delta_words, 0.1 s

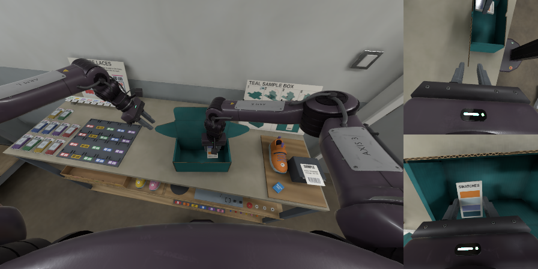R 56 607 372, 0 100 7, -100 0 -3, 54. L -236 466 421, 49 87 0, 0 0 -100, 30. Base. Head 0 52. Camera 1549, 0 79 61, 100 0 0

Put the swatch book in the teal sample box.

R down 37 tipaway 0 close 2 L right 0 tipaway 0 B500500500
